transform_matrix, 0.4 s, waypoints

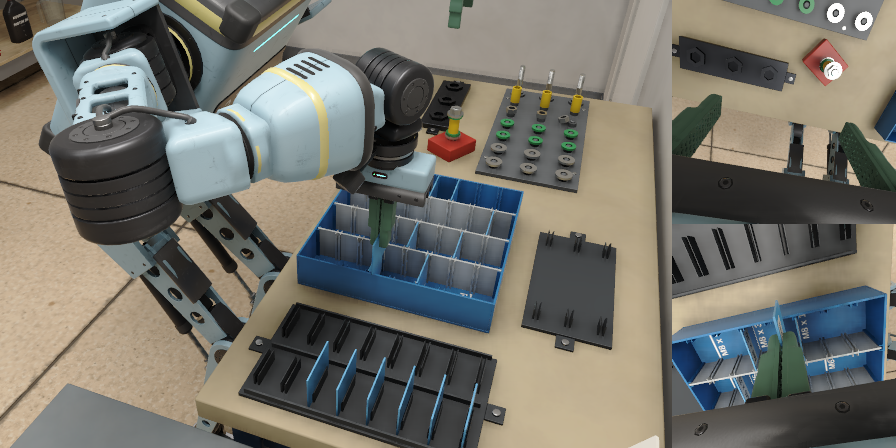R 435 -272 121, -1 0 -100, -100 1 1, 1. L 419 260 245, -1 0 -100, 0 -100 0, 110. Base. Camera 605 -908 631, -27 75 -60, 94 34 0
right matrix: -0.008 -1.000 -0.010 0.435 -1.000 0.008 -0.005 -0.272 0.005 0.010 -1.000 0.121; gripper: 0.001
left matrix: 1.000 0.002 -0.006 0.419 0.002 -1.000 0.003 0.260 -0.006 -0.003 -1.000 0.245; gripper: 0.110
base: 0.000 0.000 0.000

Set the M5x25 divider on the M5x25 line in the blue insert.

right matrix: -0.008 -1.000 0.002 0.485 -1.000 0.008 -0.001 -0.124 0.001 -0.002 -1.000 0.110; gripper: 0.000
